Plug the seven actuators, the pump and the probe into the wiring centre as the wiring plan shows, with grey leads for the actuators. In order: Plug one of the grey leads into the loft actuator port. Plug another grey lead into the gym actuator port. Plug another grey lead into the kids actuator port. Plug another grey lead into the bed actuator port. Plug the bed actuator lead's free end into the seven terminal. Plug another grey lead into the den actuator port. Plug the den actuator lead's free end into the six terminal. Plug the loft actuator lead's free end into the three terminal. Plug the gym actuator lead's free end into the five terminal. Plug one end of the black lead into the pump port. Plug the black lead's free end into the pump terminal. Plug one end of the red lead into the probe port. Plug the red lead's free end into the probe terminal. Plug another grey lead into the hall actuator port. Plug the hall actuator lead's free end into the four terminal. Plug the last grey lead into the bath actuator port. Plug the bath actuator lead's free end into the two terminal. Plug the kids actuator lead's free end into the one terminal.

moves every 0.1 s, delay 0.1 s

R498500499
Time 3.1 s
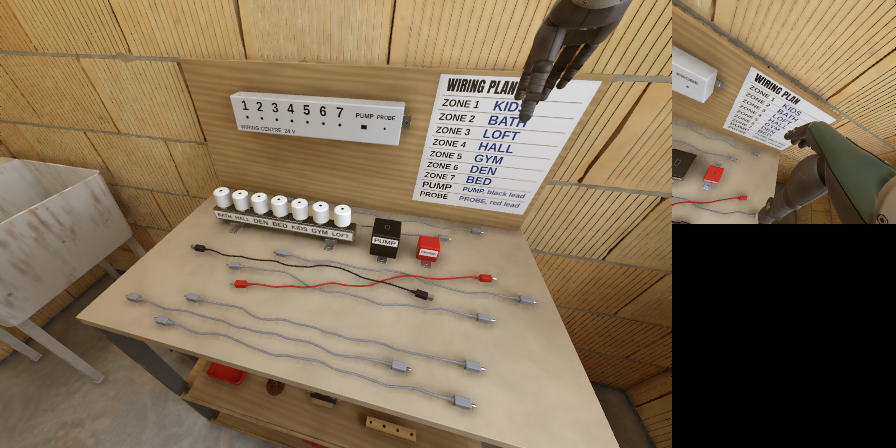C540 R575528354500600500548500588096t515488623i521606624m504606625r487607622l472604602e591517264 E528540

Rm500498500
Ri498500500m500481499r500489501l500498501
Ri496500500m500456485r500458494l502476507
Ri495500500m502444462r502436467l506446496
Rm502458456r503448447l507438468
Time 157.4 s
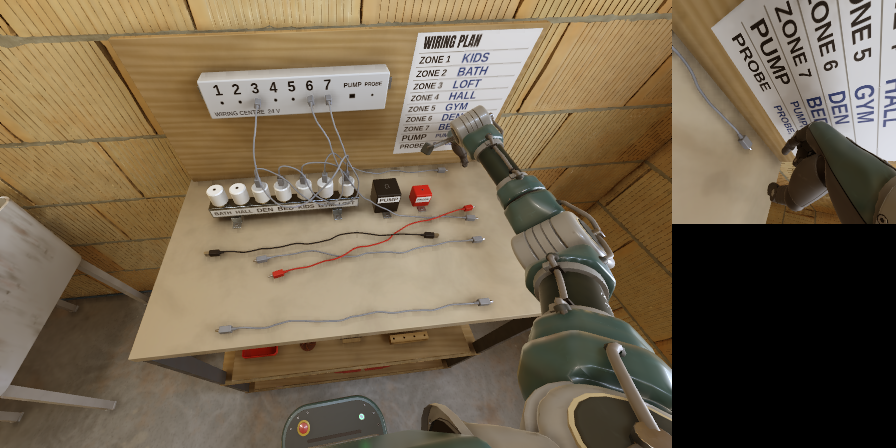C552 R598624412550586507495495600029t515516624i515577626m506544574r490540566l478540559e588586303 E491552

R499499499
hold
R498499499
R491503500500501499500
R483507501500502498500
R479510501500502497500
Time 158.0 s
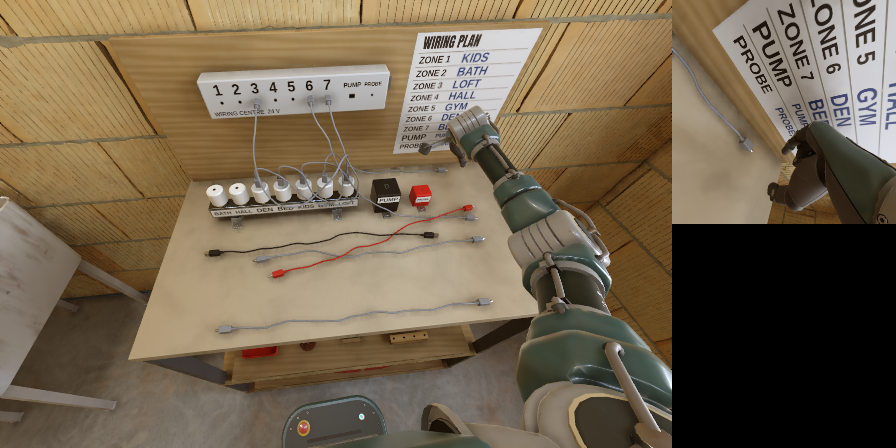C552 R594626413552585506496495600029t515516624i515577626m506544574r490540566l478540559e585587304 E491552

R480511501500502497500
R486514501
R491517501500501499500
R497518500
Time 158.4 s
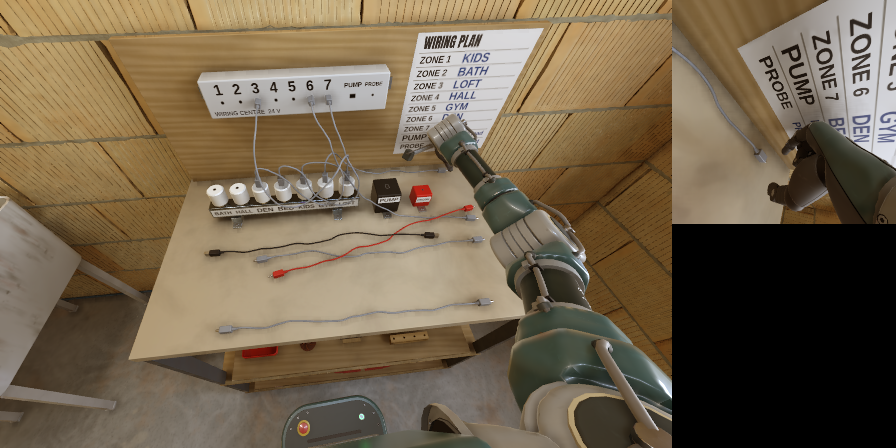C552 R590632414554584505498496600029t515516624i515577626m506544574r490540566l478540559e581589306 E491552

R497516500
R499509499
hold
hold
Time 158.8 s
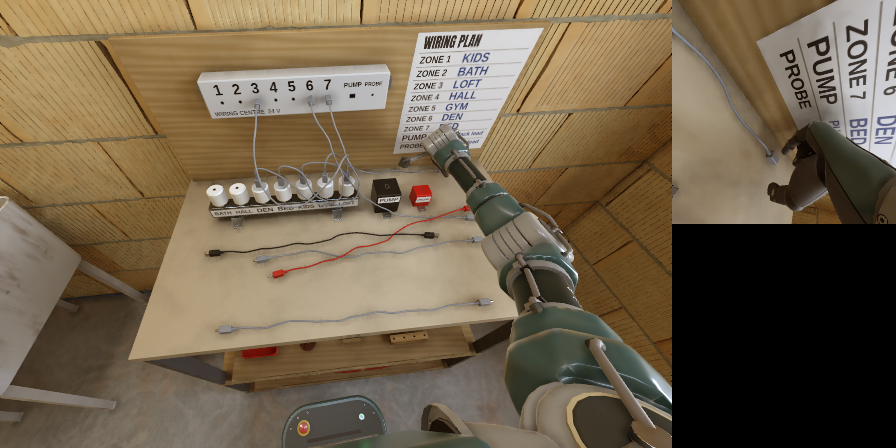C552 R589636414554584505498495600029t515516624i515577626m506544574r490540566l478540559e579591306 E491552

hold
hold
R500505501
R500510502
R499513501
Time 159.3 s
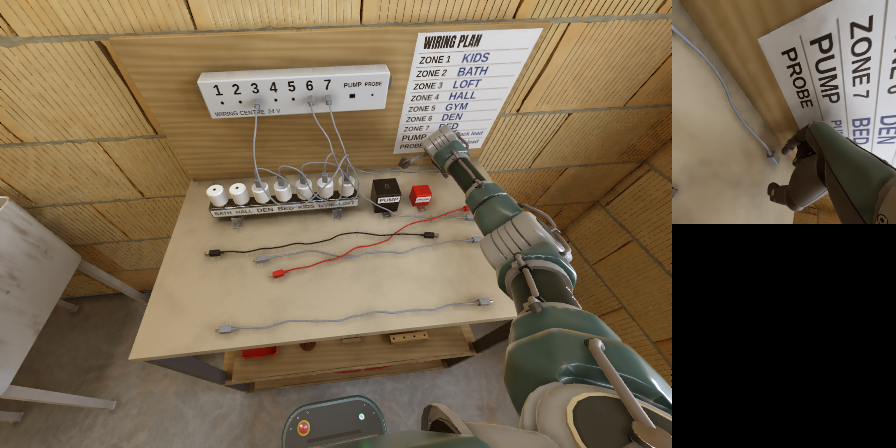C552 R589639415554584505498496600029t515516624i515577626m506544574r490540566l478540559e577591307 E491552

R499510499
R500506498
hold
hold
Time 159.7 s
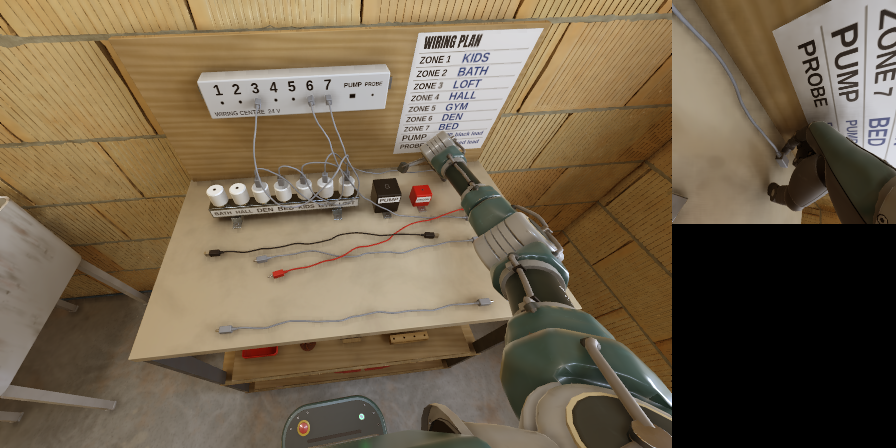C552 R590642416554584505498496600029t515516624i515577626m506544574r490540566l478540559e576592307 E491552

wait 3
R500500498
hold
hold
Rt501505501i500494500
R499501498
Rt501505500i500494500
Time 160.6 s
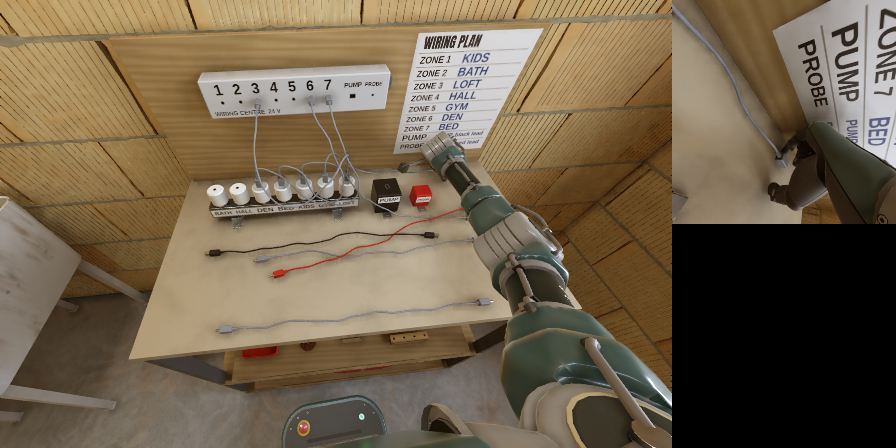C552 R590642416554584505498496600025t514518625i515572626m506544574r490540566l478540559e576592307 E491552

Rt501506500i500496500
Rt501506499i500495499
Rt502512498i501489498m500500498r500501498l501500498
Rt503518496i502484496m500500497r500500497
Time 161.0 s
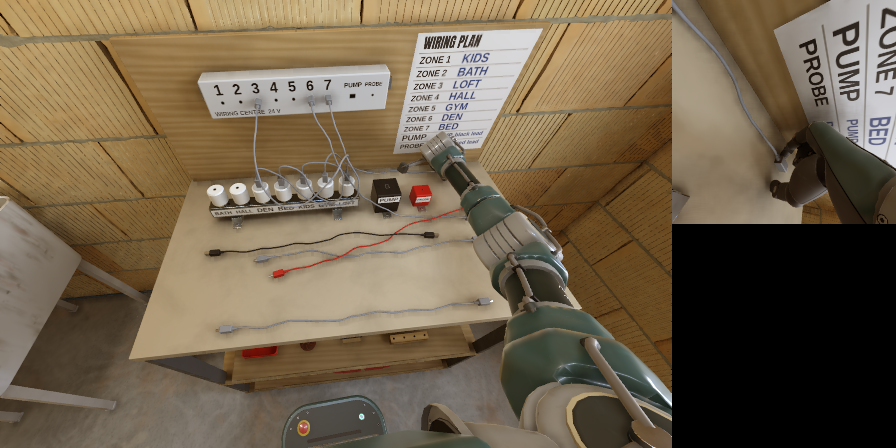C552 R590642416554584505498496600017t513523624i515567625m506544573r490540566l478540559e576592307 E491552

Rt502501500i499503500m500500501r500500501l500500501
R499499500500501500500t501499501i499502501r500500502
R500500502498503500500t501497501i499503501
R499500503496504499500t502505499i501492498m500500498r500500498l501500499
